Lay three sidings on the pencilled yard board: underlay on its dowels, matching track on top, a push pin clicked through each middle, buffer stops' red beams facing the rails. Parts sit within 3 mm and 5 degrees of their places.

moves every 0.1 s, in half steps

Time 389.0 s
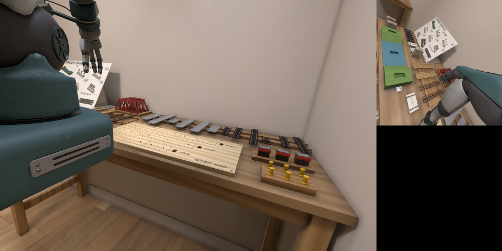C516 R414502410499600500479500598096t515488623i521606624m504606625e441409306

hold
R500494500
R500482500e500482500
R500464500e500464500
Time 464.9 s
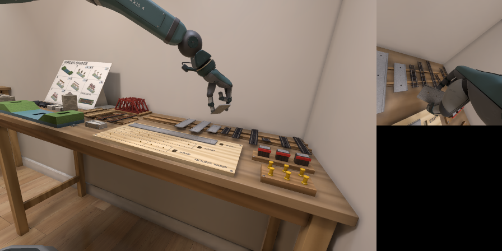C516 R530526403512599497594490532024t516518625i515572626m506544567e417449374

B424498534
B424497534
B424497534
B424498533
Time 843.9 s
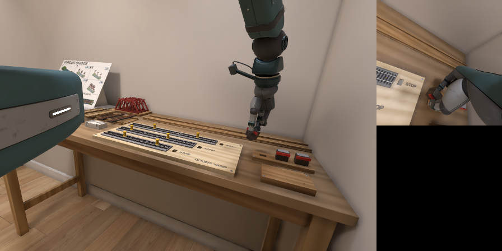C516 R552536376476594477569533565012t515527624i515564625m506544563e495427316

R483500508498532515500
R483500508496532517500
R483500508495532515500
R481500506495532515500
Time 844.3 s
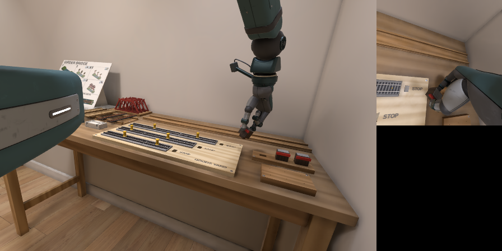C516 R548536378460590483577543547012t515527624i515564625m506544563e495429318

R481500506494532514500
R481500506494532514500
R481500506492534515500
R481500506491534514500
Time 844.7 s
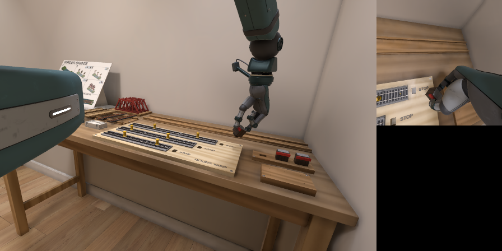C516 R544536379448585489581553526012t515527624i515564625m506544563e495431320

R480500505491534511500
R480500505491532511500
R480500505488532511500
R480500505488532511500
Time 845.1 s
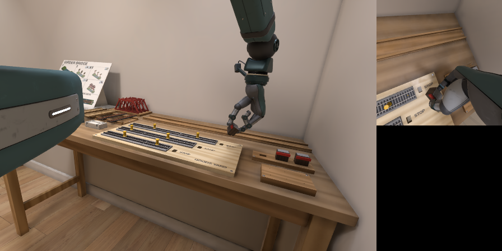C516 R539536381439579497579561503012t515527624i515564625m506544563e495433322

R480500505488534508500
R481500503488532508500
R484510504490524507500
R489522502493516504500
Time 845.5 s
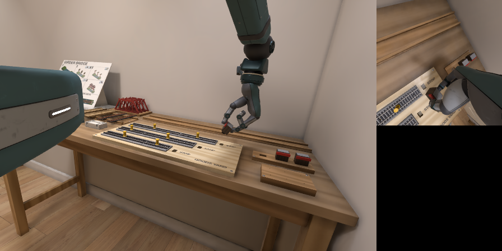C516 R535536382435576505574564481012t515527624i515564625m506544563e494435324

R494528500
R500522500
R500514500500502500500
hold
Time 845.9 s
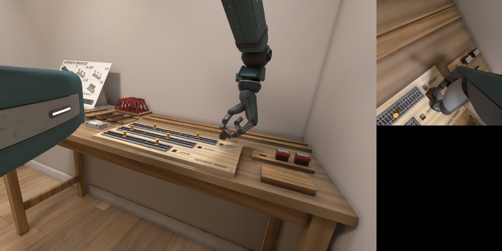C516 R535541382435576506573565477012t515527624i515564625m506544563e495438325

R500500500500500500500
hold
hold
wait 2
R505508512500502500500
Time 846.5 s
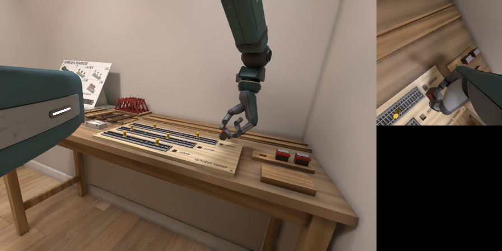C516 R535541382435576506573565477012t515527624i515564625m506544563e495438325

R510516523
R511522520500502500500
R505520512501502499500
R501514501
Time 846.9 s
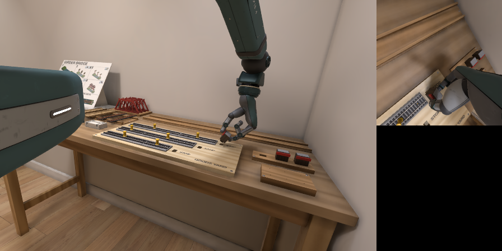C516 R536545386435576507573564476012t515527624i515564625m506544563e496444327

R500510500
R500508500
R500508500
R501506499
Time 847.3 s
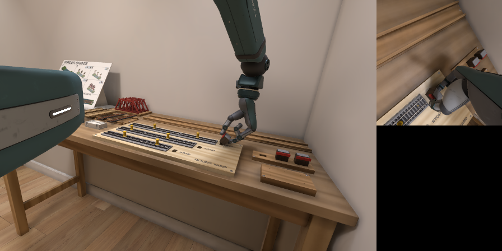C516 R536547386436576507573564476012t515527624i515564625m506544563e497445328

R502504496
hold
R503500497
hold
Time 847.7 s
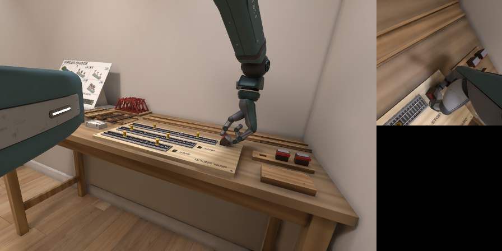C516 R537547386436576508573564476012t515527624i515564625m506544563e497445327

R501500499t501505499i500495499
Rt500502500i500499500
Rt500499500i500501500
Rt499497500i500503500
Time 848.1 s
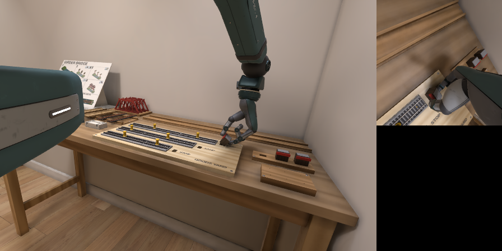C516 R537547385435576508573564476013t516527624i515565626m506544563e497445327

Rt500497500i500503500
hold
Rt500499500i500503500m500499504
Ri500503500m500499507
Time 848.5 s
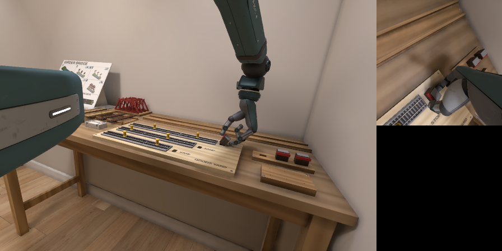C516 R537547385435576508573564476017t515524624i515568626m506544564e497445327

Rm500498507
Rm500500506
Rm500501505
hold
